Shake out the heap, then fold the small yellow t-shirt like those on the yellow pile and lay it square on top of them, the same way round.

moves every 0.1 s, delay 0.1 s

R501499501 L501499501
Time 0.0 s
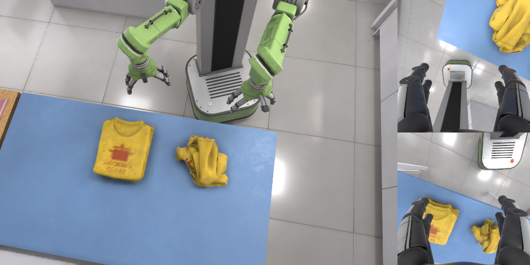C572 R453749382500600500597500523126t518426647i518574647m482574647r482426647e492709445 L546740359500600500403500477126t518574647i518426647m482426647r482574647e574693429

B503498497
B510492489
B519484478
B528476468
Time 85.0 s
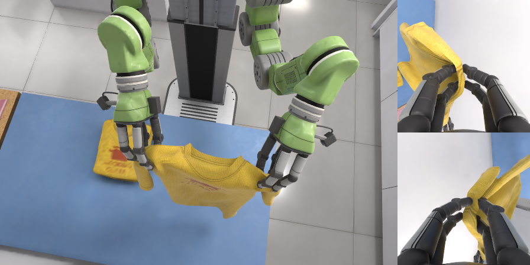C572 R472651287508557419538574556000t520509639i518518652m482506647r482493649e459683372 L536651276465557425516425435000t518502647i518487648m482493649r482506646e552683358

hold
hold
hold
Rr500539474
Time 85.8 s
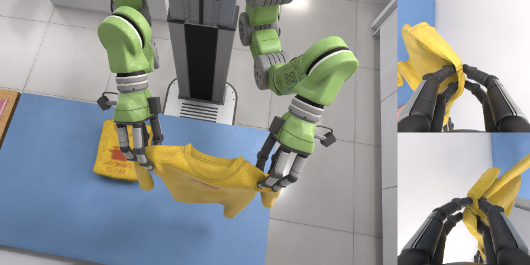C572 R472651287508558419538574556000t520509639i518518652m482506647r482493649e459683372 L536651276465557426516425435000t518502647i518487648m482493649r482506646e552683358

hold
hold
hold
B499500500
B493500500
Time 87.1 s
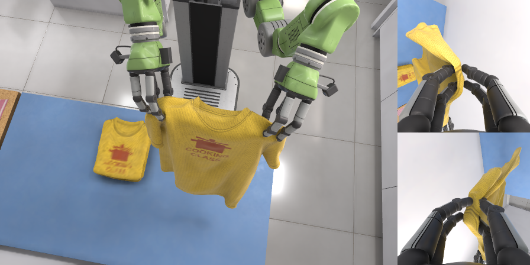C572 R478650321508557419537574556000t520510639i518519652m482506647r482493649e466683409 L542650310465557425516425436000t518502647i518487648m482493649r482506646e559683395

B435500500
B437500500
B442500500
B447500500
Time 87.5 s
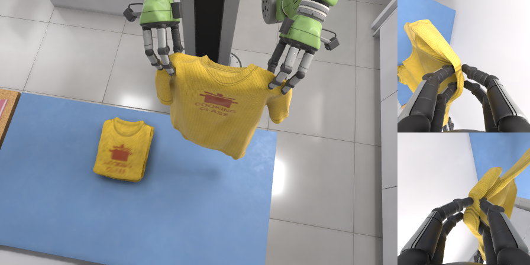C572 R483651348508557419537574556000t520510638i518519652m482506647r482493649e470683435 L547651337465557425517425436000t518502647i518487648m482493649r482506646e563683422

B455500500
B465500500
B475500500
B486500500
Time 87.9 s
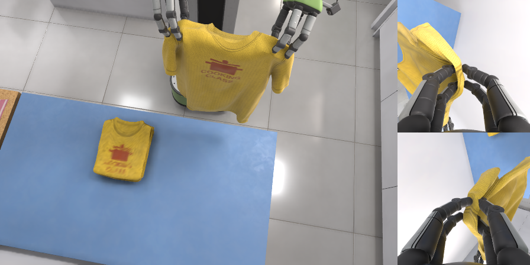C572 R486650367508557418537574556000t520509639i518518652m482506647r482493649e473683451 L550650356465557425517425436000t518502647i518487648m482493649r482506646e566683438

hold
hold
hold
hold
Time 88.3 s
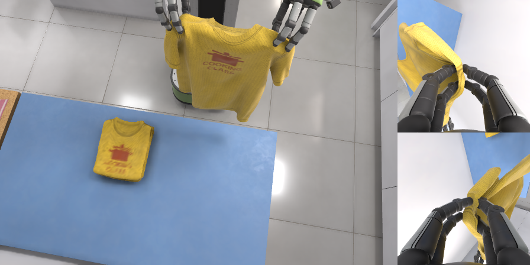C572 R486651368508558419537574556000t520510639i518519652m482506647r482493649e473683453 L550651357465557426516426435000t518502647i518487648m482493649r482506646e566683439

hold
hold
hold
hold
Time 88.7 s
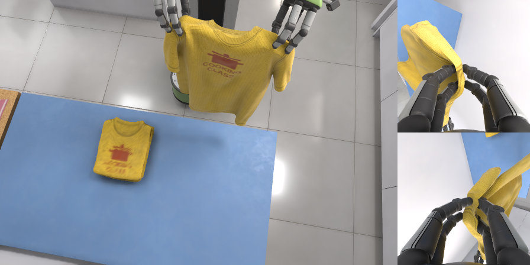C572 R486650369508557418537574556000t520509639i518518652m482506647r482493649e473683453 L550651357465557425516425436000t518502647i518487648m482493649r482506646e566683439

L499500499
hold
hold
hold
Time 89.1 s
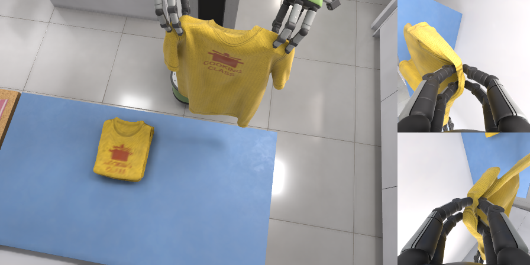C572 R486651368508558419537574556000t520510639i518519652m482506647r482493649e473683453 L550651357465557426516426435000t518502647i518487648m482493649r482506646e566683439

R500498504
hold
hold
hold
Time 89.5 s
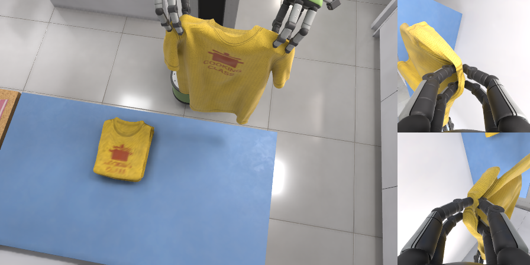C572 R487650369508557419537574556000t520510639i518519652m482506647r482493649e473683453 L550651357465557425516425435000t518502647i518487648m482493649r482506646e566683439

hold
hold
hold
hold
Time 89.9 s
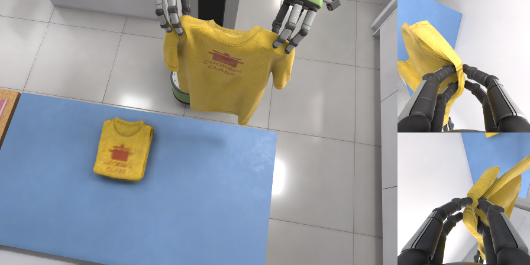C572 R486651368508558419537574556000t520509639i518518652m482506647r482493649e473683453 L550651357465557426516426435000t518502647i518487648m482493649r482506646e566683439

hold
hold
hold
hold
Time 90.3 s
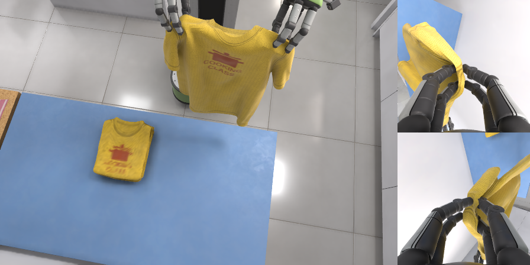C572 R487651368508558419537574556000t520510639i518519652m482506647r482493649e473683453 L550651357465557425516425435000t518502647i518487648m482493649r482506646e566683439

hold
hold
hold
hold
hold
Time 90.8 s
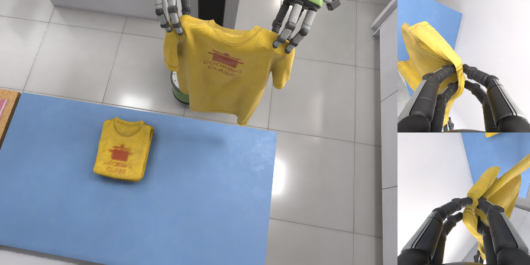C572 R486651368508558419537574556000t520509639i518518652m482506647r482493649e473683453 L550651357465557425516425435000t518502647i518487648m482493649r482506646e566683439

hold
hold
hold
hold
R500506508502500500500 L501506508502500499500
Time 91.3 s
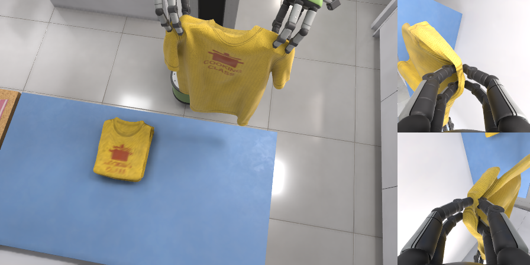C572 R486651368508558419537574556000t520510639i518519652m482506647r482493649e473683453 L550651357465557425516425435000t518502647i518487648m482493649r482506646e566683439

R502512514504499501500 L502512515504500497500e500505505
R503515517505499502500 L502514518505501497500e500506506
R502515517506500502500 L502514517505501497500e500505507
R502515516506500501500 L503515516505501497500e499505507
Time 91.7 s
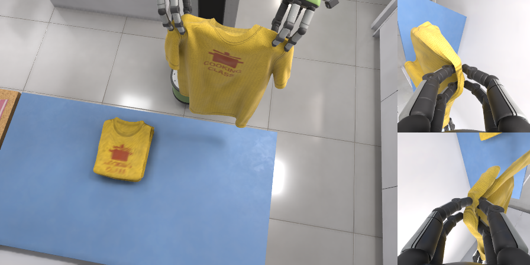C572 R488656373507562422536571560000t520509639i518518652m482506647r482493649e474685457 L551656362467562429514429431000t518502647i518487648m482493649r482506646e566686443

R502516516506499501500 L503516516505501497500e499505509
R502515516506499501500 L502515515505501497500e498504510
R503515516506500501500 L502514516505501497500e498504509
R503515516505500501500e501505508 L502515516505500496500e498502511
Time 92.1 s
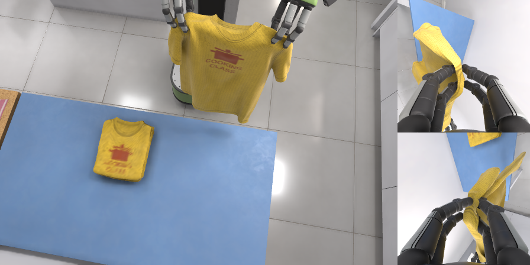C572 R489663380507569428534566567000t520510639i518519652m482506647r482493649e473687463 L553663369469568434510433426000t518502647i518487648m482493649r482506646e566688447

R502515515505499502500e500507506 L502516515506500496500e497502512
R501518511506499502500e499505506 L501518511506501497500
R501521506506499501500 L500520506505501497500
R500522503506499501500 L500522503505501497500
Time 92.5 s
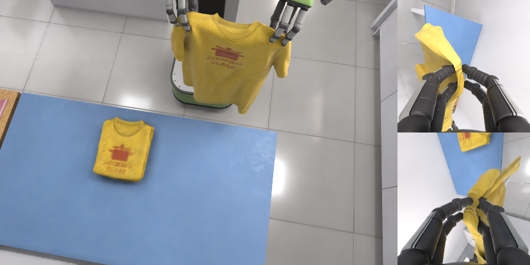C572 R490671385506575434532562572000t520509639i518518652m482506647r482493649e473690466 L554671374472575440506439421000t518502647i518487648m482493649r482506646e564691452

R500522503506499501500 L500522503505501497500
R499525502506499501500 L500525503505501497500
R499527502505499501500 L499527502505501497500
R500528502505500501500 L499528501504501498500
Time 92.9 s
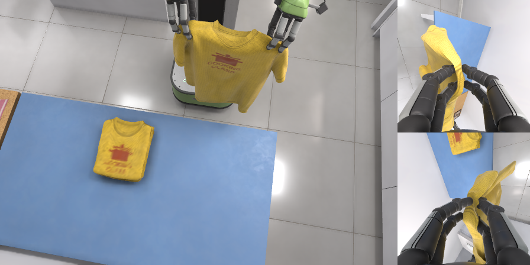C572 R490682386506580441530555578000t520510639i518519652m482506647r482493649e472694468 L554682375475580446502444417000t518502647i518487648m482493649r482506646e563695454

R500528501504500501500 L499528501504501498500
R499529501504499501500 L499528501504500497500e497510509
R499529501505499500500 L500528501504500497500e497507512
R499528501505499500500e498505501 L499528502504501498500e497508510
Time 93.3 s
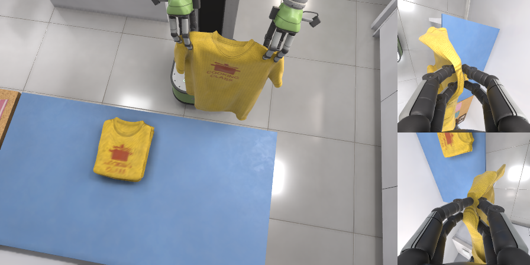C572 R490695386505584446529550581000t520510639i518519652m482506647r482493649e471699470 L554695375477584451500450414000t518502647i518487648m482493649r482506646e562700457

R500528501504499501500e498502502 L499528502504501498500e498509508
R500528501504499501500e499502504 L500528501504501497500e498510506
R500527502503499501500e498502503 L500527501503500498500e498511504
R499516502502500500500 L499515501502500499500
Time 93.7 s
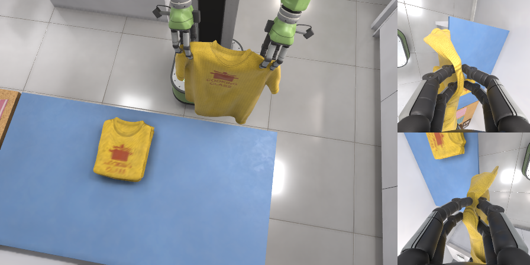C572 R490708386505588453527544585000t520509639i518518652m482506647r482493649e470702473 L554708375480588457497455411000t518501647i518487648m482493649r482506646e561704460

R500505502 L499504501
hold
hold
hold
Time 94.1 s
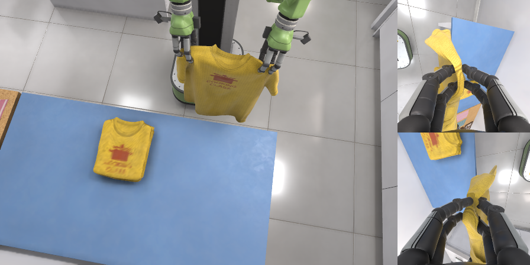C572 R490711386505589454527543586000t520510639i518519652m482506647r482493649e470702474 L554711375480588458496456410000t518501647i518487648m482493649r482506646e561705460

R499499501
R499499500 L500499500
R499500499 L500500500
hold
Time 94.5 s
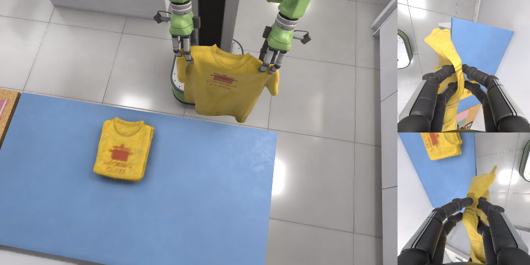C572 R490711386505589454527543586000t520509639i518518652m482506647r482493649e470702473 L554711375480588458496456410000t518501647i518487648m482493649r482506646e561705460

Ri500450469
hold
hold
hold
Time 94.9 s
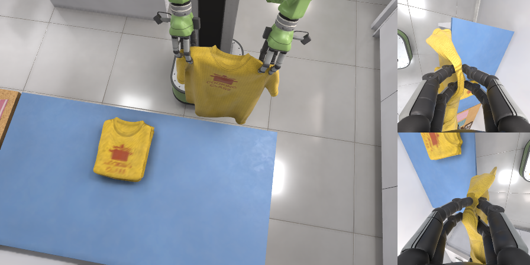C572 R490711386505589454527543586000t520510639i518519652m482506647r482493649e470702473 L554711375480588458496456410000t518501647i518487648m482493649r482506646e561705460

hold
hold
hold
hold
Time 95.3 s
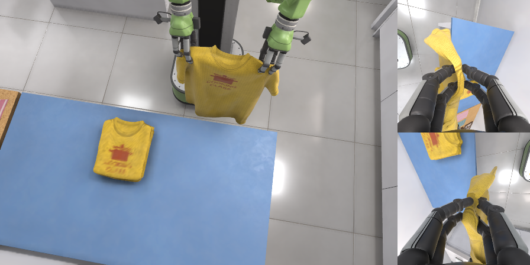C572 R490711386505589454527543586000t520510639i518519652m482506647r482493649e470702473 L554711375480588458496456410000t518501647i518487648m482493649r482506646e561705460

hold
hold
hold
R500501501 L500501501
R499507501e502517493 L500507501
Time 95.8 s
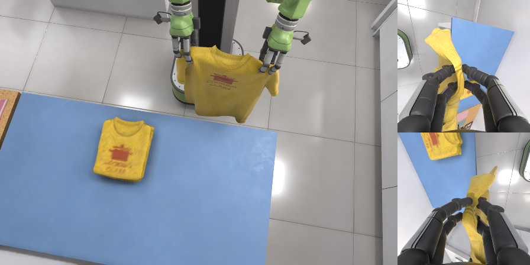C572 R490711386505589454527543586000t520509639i518518652m482506647r482493649e470703473 L554711375480588458496456410000t518501647i518487648m482493649r482506646e561705460

R499515501 L499515501
R500521501e500523499 L499521501e500521501
R500524501e500524501 L500523501e500524501
R500525502e500525500 L500524502e500525500
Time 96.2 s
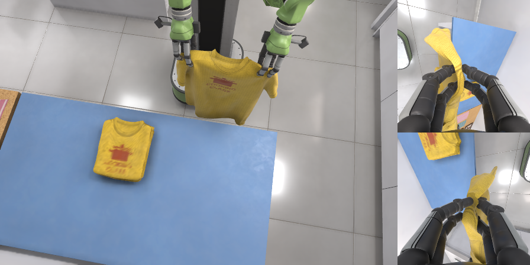C572 R490719386505589454527543586000t520510639i518519652m482506647r482493649e470713472 L554719375480588458496456410000t518501647i518487648m482493649r482506646e561714461

R499521502e500522500 L499521501e500523499
R499519502e500521499 L499520501e500521499
R499520501e500521499 L500520501e500521500
R500520501e500521500 L500520501e500521500
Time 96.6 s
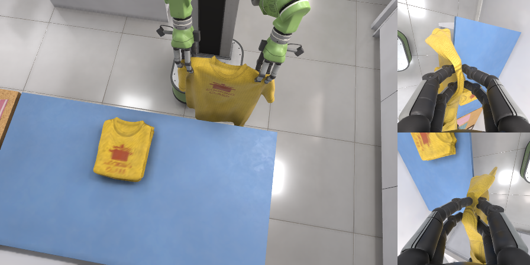C572 R490729386505588454527544586000t520509639i518518652m482505647r482493649e470723472 L554729375480588458496456410000t518501647i518487648m482493649r482506646e561723461

R500520501e500521500 L499519501e500521499
R500519501e500521500 L499519502e500521499
R499518501e500520499 L500518502e500520499
R499514501e501517498 L500514501e500517498
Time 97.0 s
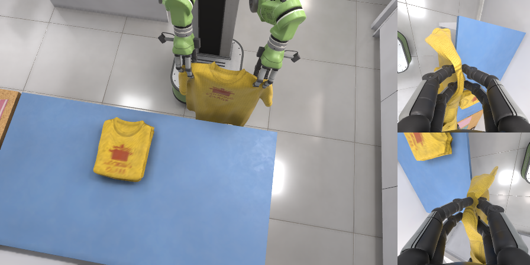C572 R490738386505589454527544586000t520510639i518519652m482506647r482493649e470732472 L554738375480588458496456410000t518501647i518487648m482493649r482506646e561733460

R500507501e501511498 L500507501e500510498
hold
R500499502
hold
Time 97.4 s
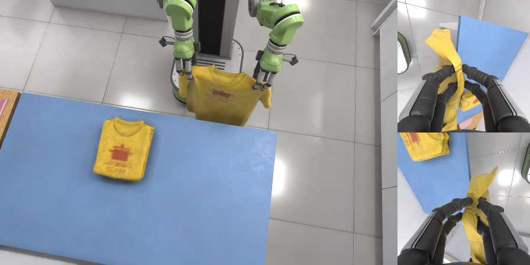C572 R490741386504588454527544586000t520509639i518518652m482505647r482493649e470734472 L554741375480588458496456410000t518501647i518487648m482493649r482506646e561735460

L499500501
hold
hold
hold
